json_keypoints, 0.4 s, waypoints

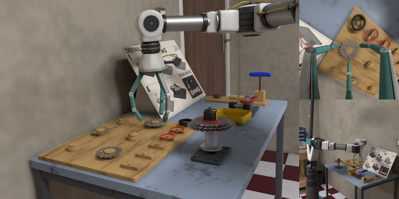R 581 -204 48, 0 0 -100, -9 100 0, 81, tips 0 -47 199, 40 23 199, -41 24 199. Camera 110 588 322, 51 -83 -23, -86 -51 -7
{"arm": {"points": [581.3, -204.1, 167.9, 586.0, -254.5, 47.9, 576.4, -153.9, 47.9], "thumb": [0.0, -47.1, 199.4], "index": [40.3, 23.4, 199.3], "middle": [-40.8, 23.6, 199.5]}}

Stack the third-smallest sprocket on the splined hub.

{"arm": {"points": [581.2, -204.6, 149.4, 585.9, -255.0, 29.4, 576.3, -154.3, 29.4], "thumb": [0.0, -46.8, 199.5], "index": [40.6, 23.1, 199.3], "middle": [-40.6, 23.6, 199.5]}}
